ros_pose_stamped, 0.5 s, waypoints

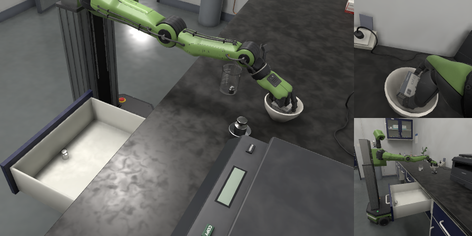R 846 -179 264, 29 25 -93, 90 -40 17, 42, tips 16 10 124, 15 88 126, 7 44 63, -10 43 56. Camera 867 -1163 981, -29 69 -67, 90 44 7
pose: {position: {x: 0.8457, y: -0.1793, z: 0.2637}, orientation: {x: -0.814, y: -0.548, z: -0.192, w: 0.022}}
gripper: {position: 0.0416}
thumb: {thumb_x: 0.0157, thumb_y: 0.0098, thumb_z: 0.1244}
index: {index_x: 0.0151, index_y: 0.0883, index_z: 0.1260}
middle: {middle_x: 0.0068, middle_y: 0.0445, middle_z: 0.0630}
ring: {ring_x: -0.0100, ring_y: 0.0428, ring_z: 0.0555}

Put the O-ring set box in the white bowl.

pose: {position: {x: 0.8450, y: -0.1801, z: 0.2630}, orientation: {x: -0.814, y: -0.548, z: -0.192, w: 0.023}}
gripper: {position: 0.0453}
thumb: {thumb_x: 0.0158, thumb_y: 0.0074, thumb_z: 0.1244}
index: {index_x: 0.0153, index_y: 0.0908, index_z: 0.1259}
middle: {middle_x: 0.0068, middle_y: 0.0445, middle_z: 0.0629}
ring: {ring_x: -0.0100, ring_y: 0.0428, ring_z: 0.0554}
